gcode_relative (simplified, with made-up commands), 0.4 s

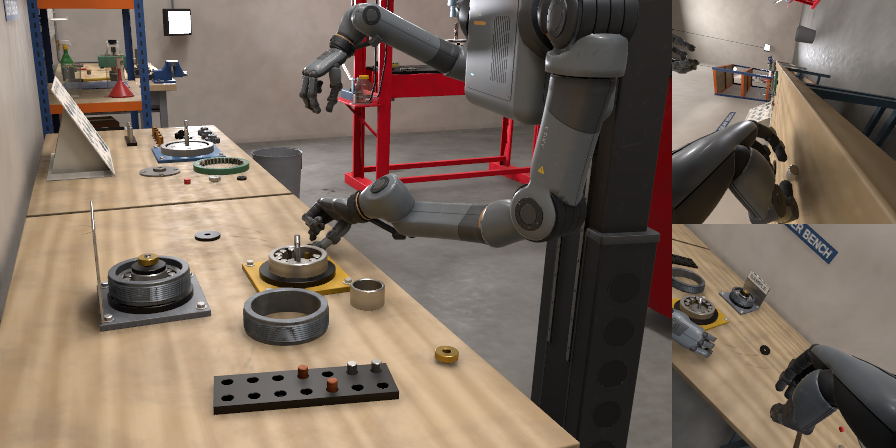R 356 -467 267, 0 -1 -100, 95 33 0, 17, tips 17 30 124, 25 63 125, 6 63 125, -13 40 67. L 418 -208 17, 71 -4 -70, -17 96 -22, 14, tips 17 -24 107, 26 -66 109, 6 -44 75, -13 -40 67. Camera 574 1158 492, -15 -94 -30, -99 15 0

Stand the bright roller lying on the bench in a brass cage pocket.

T2 G91 G1 X-0.1 Y0.1 Z-2.8 A0.0 B0.0 C0.0 S12.0
T2 M100 (thumb) -0.2 -2.9 -0.6
T2 M100 (index) -0.3 -0.1 0.1
T2 M100 (middle) 0.0 -0.7 -0.1
T2 M100 (ring) 0.0 0.0 -1.6
